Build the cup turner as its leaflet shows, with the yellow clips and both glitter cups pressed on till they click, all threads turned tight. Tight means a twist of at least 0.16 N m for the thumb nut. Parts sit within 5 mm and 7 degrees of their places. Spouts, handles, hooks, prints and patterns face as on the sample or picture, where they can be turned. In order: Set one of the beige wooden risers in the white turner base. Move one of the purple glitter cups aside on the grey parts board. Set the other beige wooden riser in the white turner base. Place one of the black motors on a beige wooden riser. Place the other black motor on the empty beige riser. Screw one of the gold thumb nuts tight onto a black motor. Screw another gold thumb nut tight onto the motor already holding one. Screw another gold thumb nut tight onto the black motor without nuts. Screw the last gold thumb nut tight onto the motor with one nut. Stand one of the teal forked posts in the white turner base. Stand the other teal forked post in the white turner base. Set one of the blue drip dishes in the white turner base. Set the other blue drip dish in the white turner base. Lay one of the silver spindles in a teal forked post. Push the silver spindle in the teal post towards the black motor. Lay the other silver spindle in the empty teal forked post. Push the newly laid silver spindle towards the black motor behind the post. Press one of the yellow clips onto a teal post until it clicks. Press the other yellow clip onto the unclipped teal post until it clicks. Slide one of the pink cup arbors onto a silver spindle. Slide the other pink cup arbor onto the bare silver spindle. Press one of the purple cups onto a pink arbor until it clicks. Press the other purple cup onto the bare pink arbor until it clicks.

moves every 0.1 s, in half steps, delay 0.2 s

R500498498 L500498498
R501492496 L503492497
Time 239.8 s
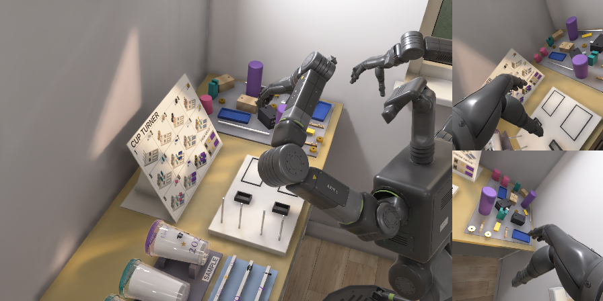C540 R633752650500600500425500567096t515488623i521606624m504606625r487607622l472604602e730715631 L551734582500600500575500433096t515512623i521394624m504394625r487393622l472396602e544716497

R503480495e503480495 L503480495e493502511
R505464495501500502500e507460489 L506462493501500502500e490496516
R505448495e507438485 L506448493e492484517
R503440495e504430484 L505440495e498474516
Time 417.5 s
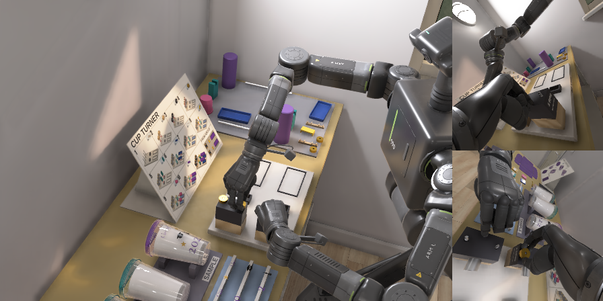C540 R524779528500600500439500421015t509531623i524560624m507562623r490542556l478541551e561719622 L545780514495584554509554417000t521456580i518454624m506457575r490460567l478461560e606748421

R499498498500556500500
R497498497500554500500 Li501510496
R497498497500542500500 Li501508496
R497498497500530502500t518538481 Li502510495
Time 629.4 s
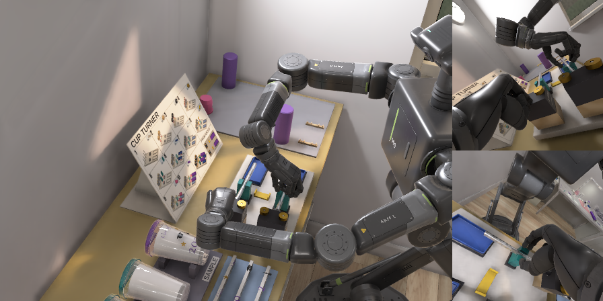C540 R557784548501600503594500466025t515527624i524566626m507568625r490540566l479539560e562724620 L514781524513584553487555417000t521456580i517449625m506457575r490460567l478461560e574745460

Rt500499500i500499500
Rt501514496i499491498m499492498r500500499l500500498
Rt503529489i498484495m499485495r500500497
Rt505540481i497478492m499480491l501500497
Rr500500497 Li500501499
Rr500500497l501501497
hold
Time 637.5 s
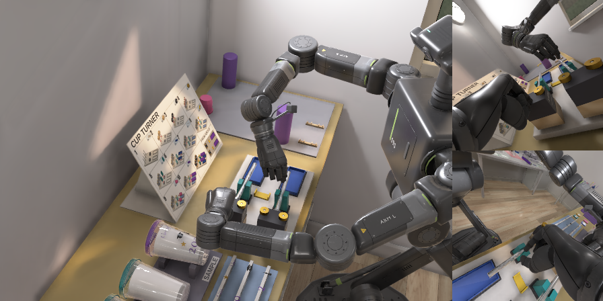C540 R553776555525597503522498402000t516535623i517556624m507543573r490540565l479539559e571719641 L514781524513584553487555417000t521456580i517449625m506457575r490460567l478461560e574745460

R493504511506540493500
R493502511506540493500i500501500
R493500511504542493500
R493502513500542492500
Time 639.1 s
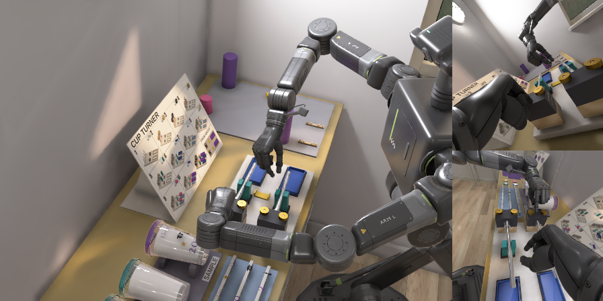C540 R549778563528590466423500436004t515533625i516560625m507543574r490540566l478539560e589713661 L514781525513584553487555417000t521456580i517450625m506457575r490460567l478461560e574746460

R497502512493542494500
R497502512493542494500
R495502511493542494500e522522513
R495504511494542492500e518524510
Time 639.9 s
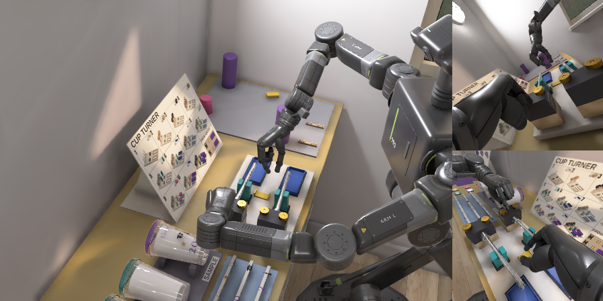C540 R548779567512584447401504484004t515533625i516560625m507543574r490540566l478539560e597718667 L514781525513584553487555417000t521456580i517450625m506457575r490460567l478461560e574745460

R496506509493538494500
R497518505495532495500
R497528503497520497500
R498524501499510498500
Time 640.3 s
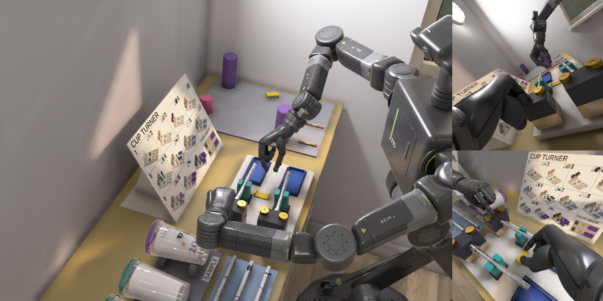C540 R547780569500581442401507509004t515533625i516560625m507543574r490540566l478539560e599722667 L514781525512584553487555417000t521456580i517449625m506457575r490460567l478461560e574746460

R498512501
hold
hold
hold
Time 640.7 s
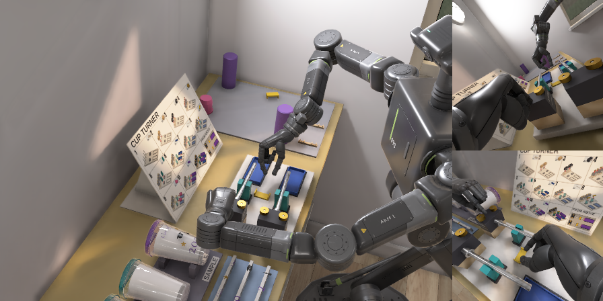C540 R547784570497581441402509516004t515533625i516560625m507543574r490540566l478539560e598726667 L514781525512584553487555417000t521456580i517449625m506457575r490460567l478461560e574746460

hold
hold
R499500498
R497500495
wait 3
R499514494
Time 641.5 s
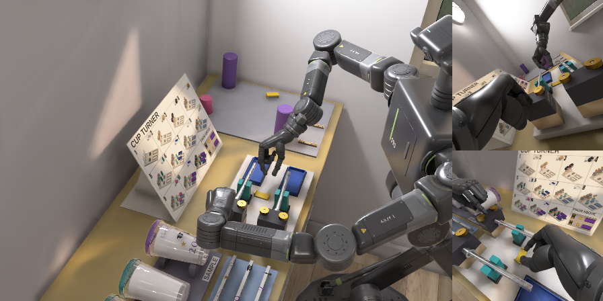C540 R547784569497581441402509516004t515533625i516560625m507543574r490540566l478539560e598726666 L514781524512584553487555417000t521456580i517449625m506457575r490460567l478461560e574746460

R501532486
R503550476
R502556474e475534476
R502556474e477534476
R501548478e482530479
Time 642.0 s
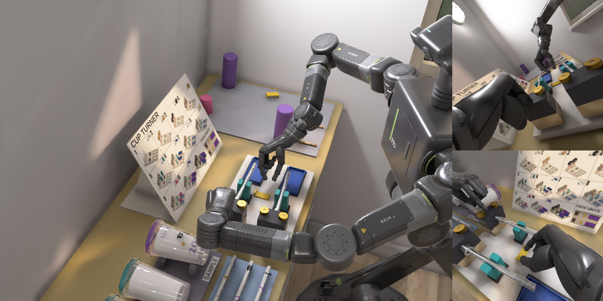C540 R547789567497581441402509516004t515533625i516560625m507543574r490540566l478539560e596729664 L514781524512584553487555417000t521456580i517449625m506457575r490460567l478461560e574746460

R502540482e488528483
R501530486e491522488
R500518492e494512492
hold
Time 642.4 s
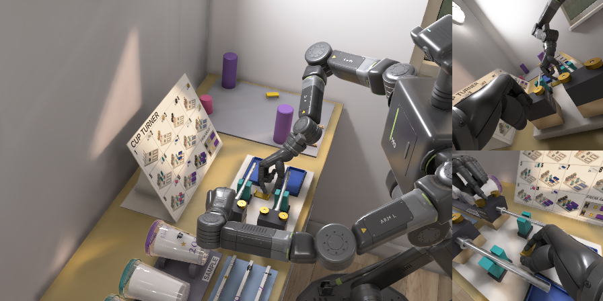C540 R548799563497581441402509516004t515533625i516560625m507543574r490540566l478539560e592735660 L514781524512584553487555417000t521456580i517449625m506457575r490460567l478461560e574745460

hold
Rt500504500i500499501
Rt500506500i500497501
Ri500496501
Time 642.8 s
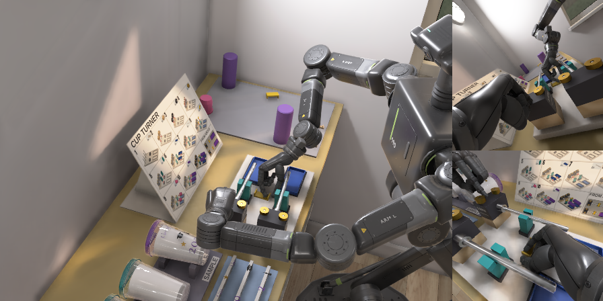C540 R548800562497580441402508516003t515533625i516559625m507543574r490540566l478539560e591737659 L514781524512584553487555417000t521456580i517449625m506457575r490460567l478461560e574745460

Rt500506500i500494500
Rt500502499
Rt501508497i501492496m500500499r500500498l500500499
Rt502514495i503486494m500500497r500500497l501500497
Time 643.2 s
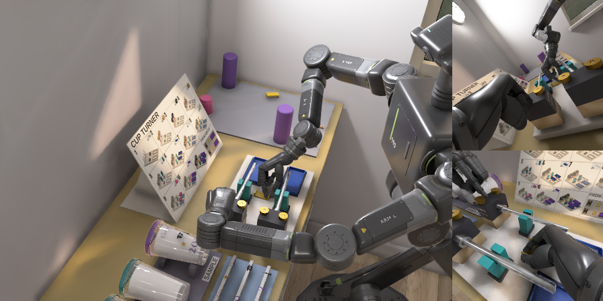C540 R547800562497580441402508516000t515538625i516555627m507543574r490540566l478539560e591736659 L514781524512584553487555417000t521456580i517449625m506457575r490460567l478461560e574745460

Rt502518493i503484492
Rm500500497r500500497l501501497
Ri502484493m500500497r500500497l501501497
R500502500m500500497
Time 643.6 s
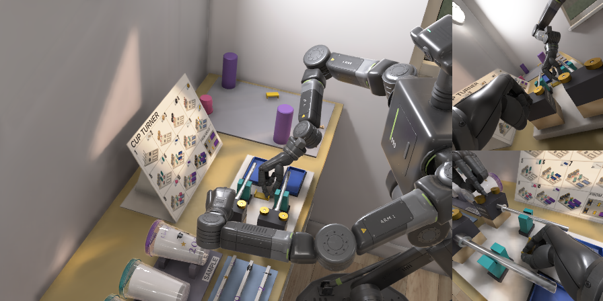C540 R548801562497580441402508516000t515539624i517553625m507543571r490540564l479539557e591737659 L514781524512584553487555417000t521456580i517449625m506457575r490460567l478461560e574745460

Rm500500497r500500497l500500498
R500496502m500500497l500500498
R498484508
R496466516t502514495i503486495m500500497r500501497l500501498
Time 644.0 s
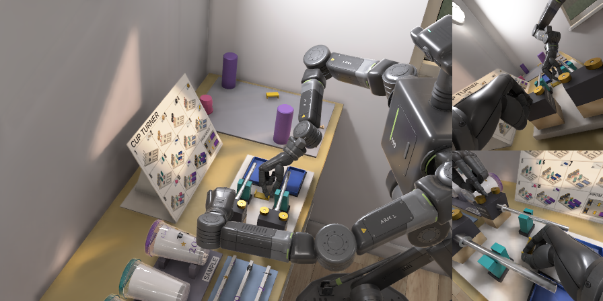C540 R548801562497580441402508516000t515540624i516553625m507544568r490540560l479540554e591737659 L514781524512584553487555417000t521456580i517449625m506457575r490460567l478461560e574745460

R495448523t502508498i502491497m500500497l500501498
R496436528t502506498i501493497
R495432530i500492497m500501498r499501499l500501499
R496438528m500501499r499502499
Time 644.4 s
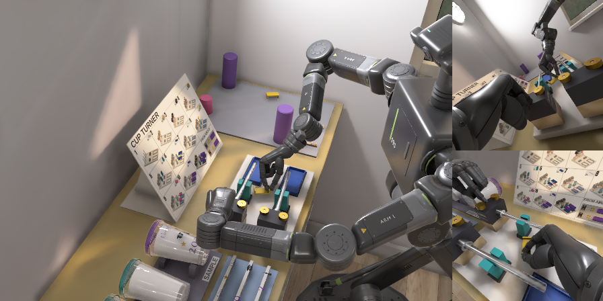C540 R547794565497581441402509516000t514541624i518554626m507544564r490541557l479541552e593733662 L514781524513584553487555417000t521456580i517449625m506457575r490460567l478461560e574745460

R495450521
R497468514e513474513
R497484505
hold
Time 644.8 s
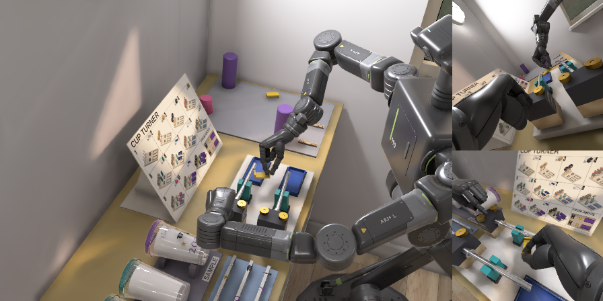C540 R547783570497581441402508516000t514540624i516554626m507545563r490543556l478542551e598726666 L514781524512584553487555417000t521456580i517449625m506457575r490460567l478461560e574745460

R498500501
hold
R500496502
R497478503t503506498
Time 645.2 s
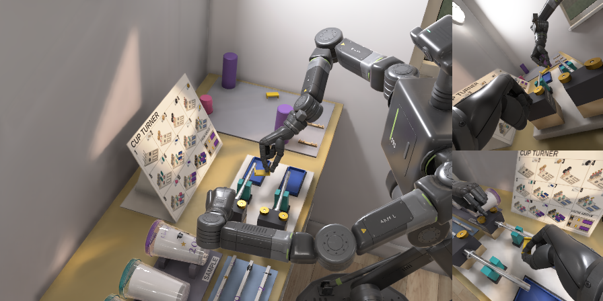C540 R547782570497581441402509516000t514540624i516554626m507545563r490543556l478542551e598724667 L514781524513584553487555417000t521456580i517449625m506457575r490460567l478461560e574746460

R493460511502502499500
R483452539512508493500
R474460568524514487500 Li499500499
R465472590531518482500t502507498
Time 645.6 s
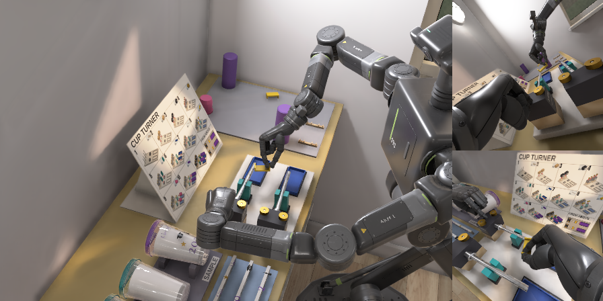C540 R546777572497581442402509517000t515540624i517554626m507545563r490543556l478542551e600722668 L514781524512584553487555417000t521456580i517449625m506457575r490460567l478461560e574746460

R463482596533520481500t502506498
R461486596532520479500t502508498i501491497e503472503
R462488594531520481500t503510497i502489496e495472497
R461488596533520481500t503512496i502487495
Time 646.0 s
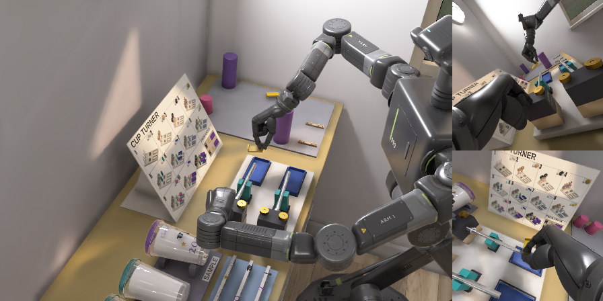C540 R540772589501591458406515531000t515540624i517554626m507545563r490543556l478542551e603716670 L514781525512584553487555417000t521456580i517449625m506457575r490460567l478461560e574746460

R464490594533518481500t503513495i502485494
R463488596533518481500t503514495i502484493
R464488594533520481500t503515495i503483493
R468490593536520479500
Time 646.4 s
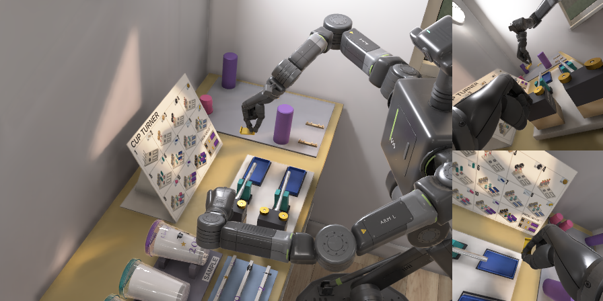C540 R534770608509597477413519546000t515541624i516554626m507545563r490543556l478542551e602712669 L514781525512584553487555417000t521456580i517450625m506457575r490460567l478461560e574746460

R473488590535520481500t504515494
R479490590533520481500e478484487
R485490591533520481500e479484485
R490490586533520481500e478486487
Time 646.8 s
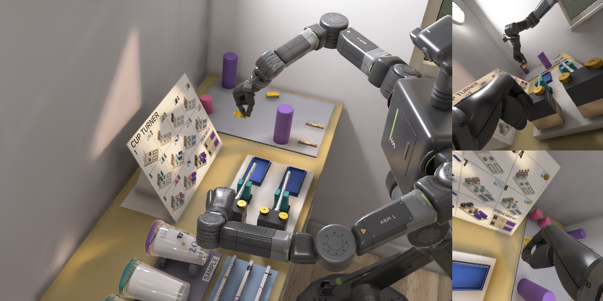C540 R528768627520598497422518560000t515541624i516554626m507545563r490543556l478542551e598710667 L514781525512584553487555417000t521456580i517450625m506457575r490460567l478461560e574746460

R495492585533520481500e479492485
R500492582533520481500 Li499499500
R502490580533518481500
R509492578533518481500
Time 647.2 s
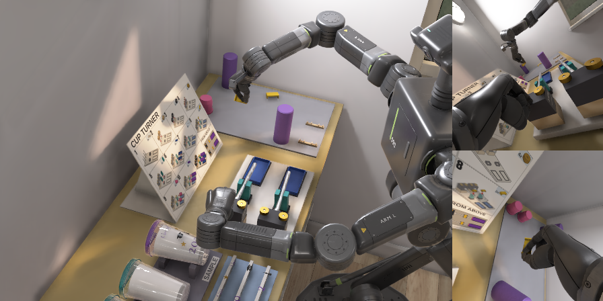C540 R528766645533593513434513574000t515541624i516554626m507545563r490543556l478542551e594707664 L514781525513584553487555417000t521456580i517450625m506457575r490460567l478461560e574745460

R511492578533520481500
R513492579533520481500
R512492581533520481500e484498488
R512492581533518481500e483498486
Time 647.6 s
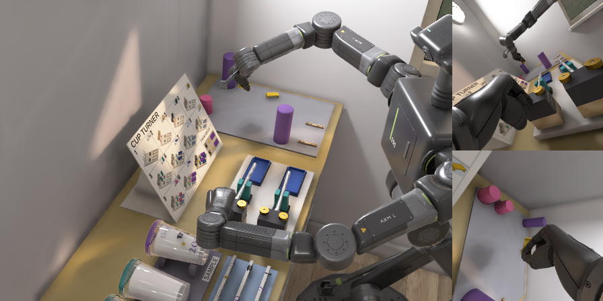C540 R530764661547584527445504583000t515541624i516554626m507545563r490543556l478542551e591707662 L514781525513584553487555417000t521456580i517449625m506457575r490460567l478461560e574745460

R513496579533518481500e477500482
R512510573533518483500e479514483
R513528569528516484500e473526482
R508550553524512487500e472538479
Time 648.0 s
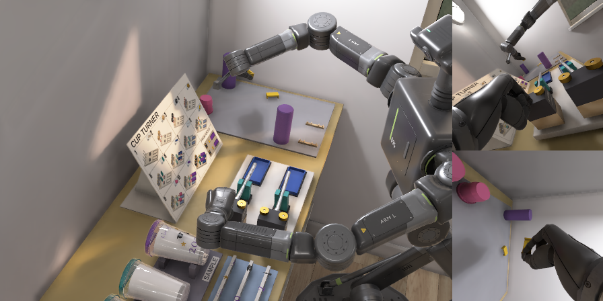C540 R533763677561570537455492589000t515541624i516554626m507545563r490543556l478542551e587707659 L514781525513584553487555417000t521456580i517449625m506457575r490460567l478461560e574745460

R506564536516508491500t503509497i502488495e476540480
R502570517509504496500t503508498i502490496m500501499e478540481
R500566508t502505498i501492497
R500562502m499500500
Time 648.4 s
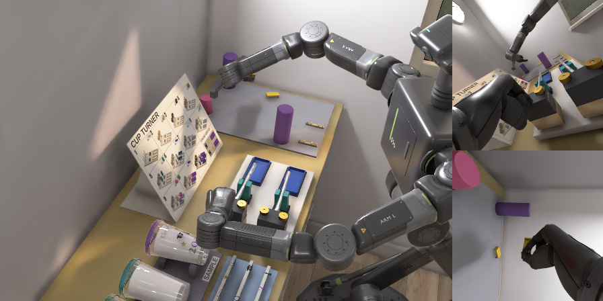C540 R535772686569560541462482591000t515540624i517554625m507545563r490543556l478542551e582713655 L514781525513584553487555417000t521456580i517449625m506457575r490460567l478461560e574746460

R500560500500500500500m500499501
R499560498
R499558498
R499558498
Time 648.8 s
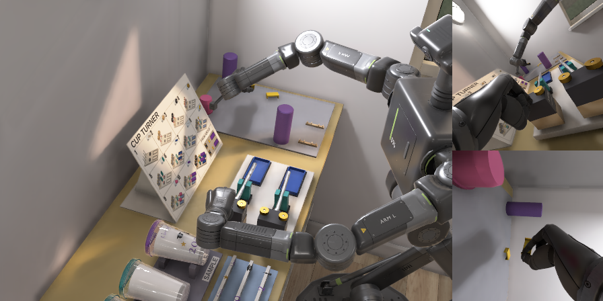C540 R535785687570559541462482591000t515539624i516554625m506545563r490543556l478542551e580720652 L514781525513584553487555417000t521456580i517449625m506457575r490460567l478461560e574745460

R500558498
R499554498
R499548498
R498530500
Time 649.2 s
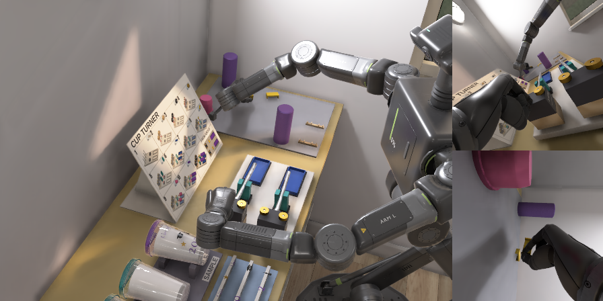C540 R535796687570559541462482591000t515539624i516554625m507544563r490543556l478542551e577727649 L514781525513584553487555417000t521456580i517449625m506457575r490460567l478461560e574745460

hold
Li499499500
hold
hold
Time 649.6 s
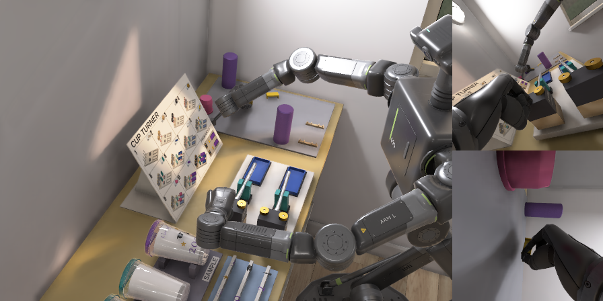C540 R535802687569559541462482591000t515539624i516554625m507544563r490543556l478542551e576732646 L514781525513584553487555417000t521456580i517449625m506457575r490460567l478461560e574745460

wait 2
R500502498
R500508498
R499512498e494504490
R498512500
R498510500
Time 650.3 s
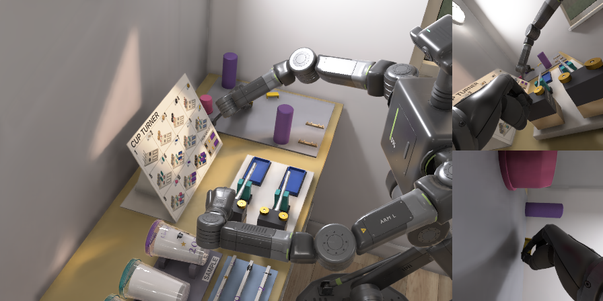C540 R535803687569559541462482591000t515539624i516554625m507544563r490543556l478542551e576732646 L514781525513584553487555417000t521456580i517449625m506457575r490460567l478461560e574745460

R500512500
R500510498
hold
hold
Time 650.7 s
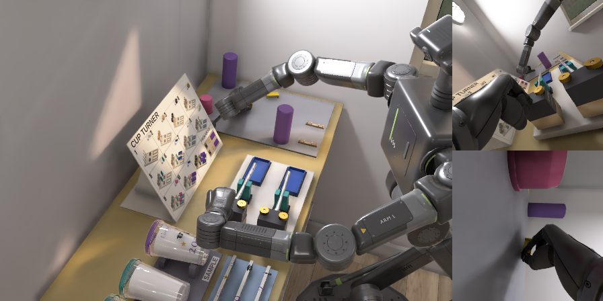C540 R535805687569559541462482591000t515539624i516554625m507544563r490543556l478542551e575734644 L514781525513584553487555417000t521456580i517449625m506457575r490460567l478461560e574746460

Ri501493498
Rt501502499i501497499 Li500499500
Rt500499500i500500499
Rt500498500i500501500
